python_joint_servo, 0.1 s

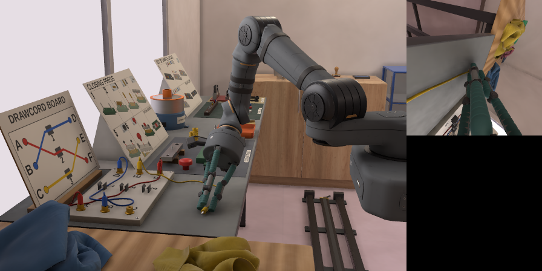R joints -14 62 55 108 23 76 23, 488 5 21, 13 79 -60, -81 44 40, 19. Torso joints 699. Base. Camera 297 1024 457, 18 -95 -25, -98 -19 0
arm.servo_j([-0.238, 1.083, 0.966, 1.890, 0.394, 1.326, 0.394])
arm.gripper.move(0.019)
torso.move(0.699)
base.move(0.000, 0.000, 0.000)

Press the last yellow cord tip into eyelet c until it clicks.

arm.servo_j([-0.236, 1.078, 0.970, 1.883, 0.394, 1.329, 0.396])
arm.gripper.move(0.000)
